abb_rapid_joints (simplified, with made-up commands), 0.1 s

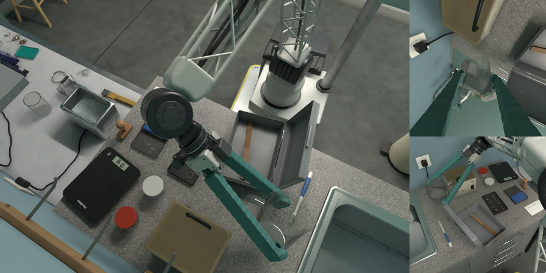R joints 15 14 95 49 80 45, 811 117 179, 14 73 -67, -93 -14 -35, 119. Torso joints 191. Camera 975 13 933, -38 -20 -90, -40 92 -3
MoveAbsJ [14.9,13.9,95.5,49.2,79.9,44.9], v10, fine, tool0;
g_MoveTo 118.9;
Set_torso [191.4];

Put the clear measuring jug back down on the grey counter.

MoveAbsJ [14.0,17.3,93.9,48.7,83.0,52.6], v200, fine, tool0;
g_MoveTo 103.7;
